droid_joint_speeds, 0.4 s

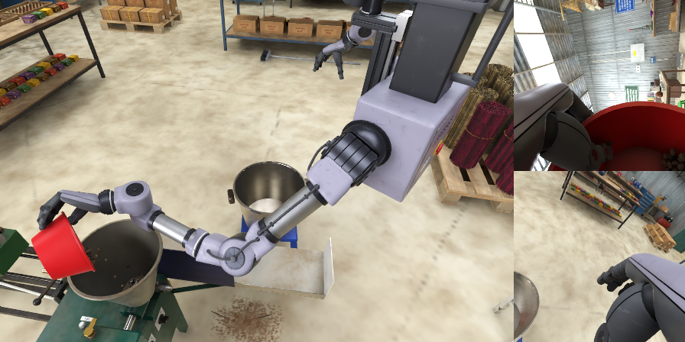R joints 43 55 126 -116 115 -148, 409 -307 1154, 0 0 -100, 100 0 0, 96, tips 15 -12 123, 26 105 124, 5 106 125, -16 106 122, -40 102 103. L joints 21 45 70 -49 -45 34, 541 759 1089, 2 96 -29, -83 -15 -54, 0, tips 16 -38 124, 21 -50 126, 5 -48 124, -10 -44 120, -28 -48 109. Torso joints 421. Base. Camera -155 740 1698, 49 -54 -69, -74 -67 -1

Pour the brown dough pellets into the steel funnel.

[0.00, 0.00, 0.00, 0.00, 0.00, 0.00, 0.00, 0.000, 0.000, 0.000, 0.000, 0.000, 0.000, 0.000, 0.000, 0.000, 0.000, 0.000, 0.000, 0.000, 0.000, 0.000, -0.24, 0.05, 0.02, -0.97, 0.02, 0.67, 1.00, 0.000, 0.000, 0.000, 0.000, 0.000, 0.000, 0.000, 0.000, 0.000, 0.000, 0.000, 0.000, 0.000, 0.000, 0.000, 0.000, 0.000, 0.000, 0.000]
